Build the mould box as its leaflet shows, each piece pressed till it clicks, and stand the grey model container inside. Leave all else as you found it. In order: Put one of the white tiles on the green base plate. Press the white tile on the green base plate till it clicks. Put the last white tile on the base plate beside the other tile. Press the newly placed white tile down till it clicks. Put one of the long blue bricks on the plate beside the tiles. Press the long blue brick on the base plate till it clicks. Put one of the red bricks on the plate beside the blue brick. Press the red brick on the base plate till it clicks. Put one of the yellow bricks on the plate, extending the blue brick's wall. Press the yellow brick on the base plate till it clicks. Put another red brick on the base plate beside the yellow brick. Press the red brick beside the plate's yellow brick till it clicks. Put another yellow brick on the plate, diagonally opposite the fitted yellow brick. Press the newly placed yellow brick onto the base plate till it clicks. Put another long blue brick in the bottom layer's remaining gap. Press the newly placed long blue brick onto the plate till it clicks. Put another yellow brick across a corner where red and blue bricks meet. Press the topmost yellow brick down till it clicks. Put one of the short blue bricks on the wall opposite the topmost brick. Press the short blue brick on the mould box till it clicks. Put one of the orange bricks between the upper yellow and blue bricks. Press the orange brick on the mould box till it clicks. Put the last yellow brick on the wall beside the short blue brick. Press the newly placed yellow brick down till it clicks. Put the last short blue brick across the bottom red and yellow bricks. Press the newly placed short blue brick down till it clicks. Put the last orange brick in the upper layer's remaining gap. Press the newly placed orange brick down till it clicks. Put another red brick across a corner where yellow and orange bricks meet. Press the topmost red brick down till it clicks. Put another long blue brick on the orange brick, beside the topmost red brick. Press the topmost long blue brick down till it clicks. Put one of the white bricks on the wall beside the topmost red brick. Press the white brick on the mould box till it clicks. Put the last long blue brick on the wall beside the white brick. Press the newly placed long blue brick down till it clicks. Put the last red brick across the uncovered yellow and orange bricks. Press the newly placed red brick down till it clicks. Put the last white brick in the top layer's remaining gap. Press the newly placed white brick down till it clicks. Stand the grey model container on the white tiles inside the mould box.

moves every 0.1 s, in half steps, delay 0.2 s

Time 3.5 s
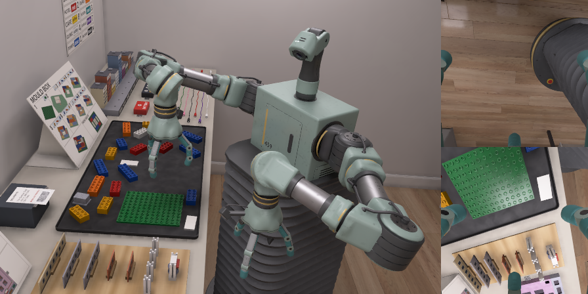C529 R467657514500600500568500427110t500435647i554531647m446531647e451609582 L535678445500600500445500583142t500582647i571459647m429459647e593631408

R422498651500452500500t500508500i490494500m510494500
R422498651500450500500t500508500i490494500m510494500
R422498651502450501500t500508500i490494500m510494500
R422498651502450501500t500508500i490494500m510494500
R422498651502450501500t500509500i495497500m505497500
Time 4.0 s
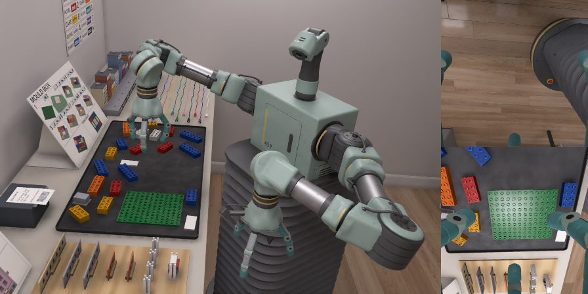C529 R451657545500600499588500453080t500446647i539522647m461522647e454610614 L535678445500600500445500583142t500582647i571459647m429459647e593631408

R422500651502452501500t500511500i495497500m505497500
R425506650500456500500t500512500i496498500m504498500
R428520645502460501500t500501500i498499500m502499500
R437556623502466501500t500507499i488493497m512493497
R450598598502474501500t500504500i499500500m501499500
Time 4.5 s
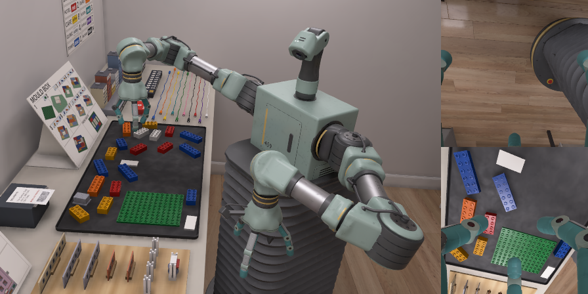C529 R435658575500600499599500483059t500460647i531518647m469518647e463614638 L535678445500600500445500583142t500582647i571459647m429459647e593631408

R467632566502484501500t500509498i491495497m509495497
R479650543502490501500t500502500i504503501m496503501
R491642525
R498626512t500499501
R502594505
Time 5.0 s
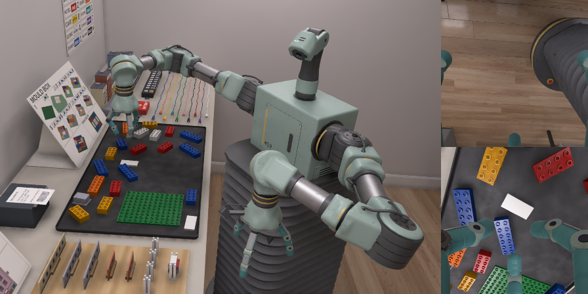C529 R427683589501600500600499496049t500465646i528516646m473516646e467626647 L534678445500600500445500583142t500582647i571459647m429459647e593631408

R504566502
R502536501m499500500
hold
R502504501
Re499490497
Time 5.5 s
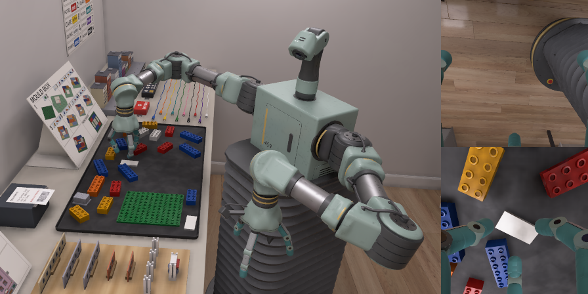C529 R427697590500600500600500496053t500465647i530518647m470517647e467631647 L534678445500600500445500583142t500582647i571459647m429459647e593631408

hold
R503496499
hold
hold
hold
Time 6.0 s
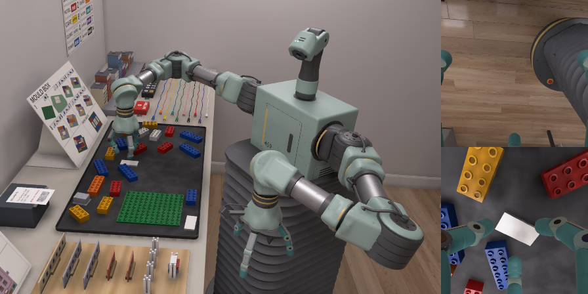C529 R427697590500600500600500496053t500465647i530518647m470517647e467630647 L534678445500600500445500583142t500582647i571459647m429459647e593631408

hold
hold
R504494500
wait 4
R503504499
R502512496
R502528496
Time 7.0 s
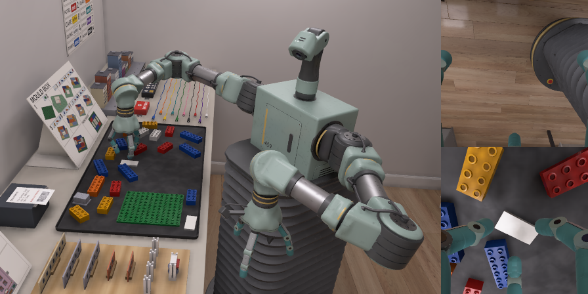C529 R427697590500600500600500496053t500465647i530518647m470517647e467630647 L534678445500600500445500583142t500582647i571459647m429459647e593631408

R501540498
R502540501
R504532502
R503518499
hold
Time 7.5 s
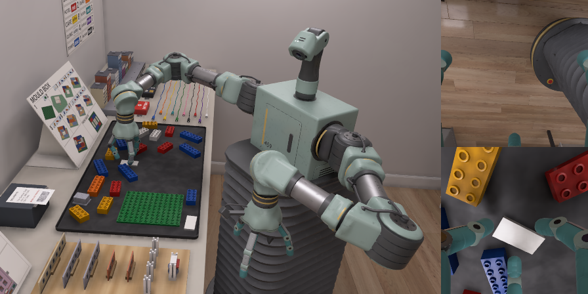C529 R427704590500600500600500496053t500465647i530518647m470517647e466631646 L534678445500600500445500583142t500582647i571459647m429459647e593631408

R503500499
Rt500504500i497498500m504498500
Rt500512500i490494500m510494500
Rt500512500i490494500m510494500
Rt500512500i490494500m511494500
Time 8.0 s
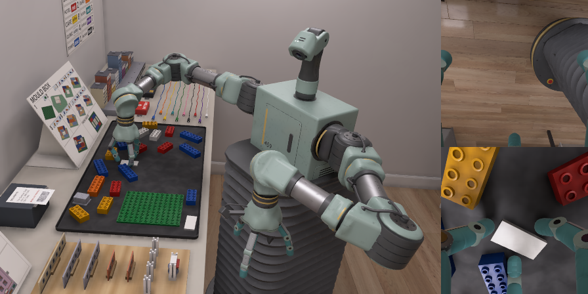C529 R427706590500600500600500496046t500469647i527516647m473516647e466632646 L534678445500600500445500583142t500582647i571459647m429459647e593631408

Ri489494500m511494500
Rt500498500i490494500m500500499
Rt500502499i498498498m505497497
Rt500504498i497499497m507497496
Ri498499496
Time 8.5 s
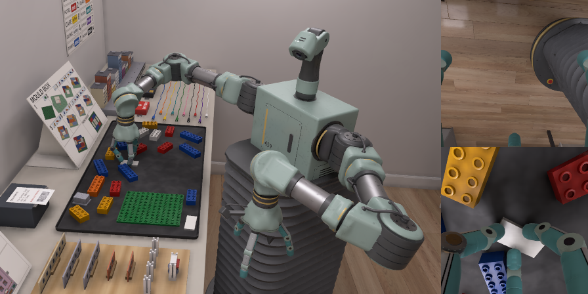C529 R427705589500600500600500496027t500478647i516509648m478512647e466632646 L535678445500600500445500583142t500582647i571459647m429459647e593631408

Rt500503499i498500498m506497498
Ri497499498m506497497
hold
hold
R502464501
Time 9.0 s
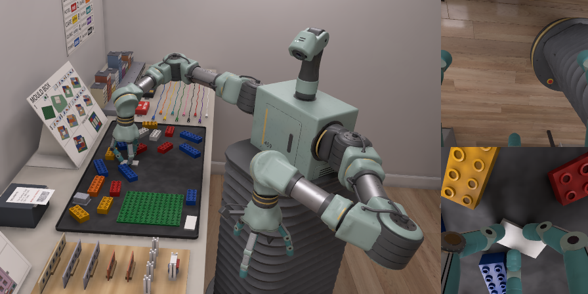C529 R427705589500600500600500496027t500479646i518509646m479511647e466632646 L534678445500600500445500583142t500582647i571459647m429459647e593631408

R505434496
R514414469i497500499
R533422438t500502499m504499499
R551446400
R562470374
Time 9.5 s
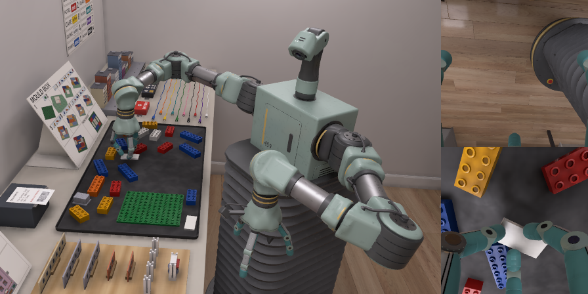C529 R429695586500600500600500496027t500480646i519509646m480511646e466629646 L534678446500600500445500583142t500582647i571459647m429459647e593631408

R569488360500502500500
R573494353
R575498354e444486380
R576496352e448486371
R575498354e455488359
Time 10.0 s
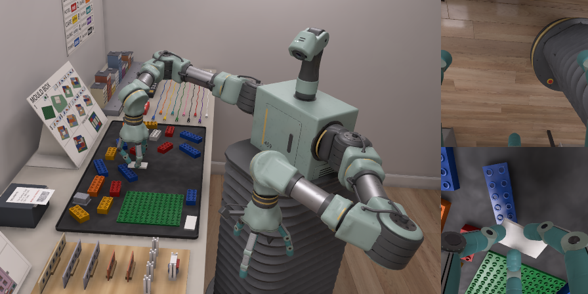C529 R442692558500600501600501495026t500480646i518510646m479511646e455625627 L534678445500600500445500583142t500582647i571459647m429459647e593631408

R572500359498502499500
R562516379
R550532404
R532542440
R518540471
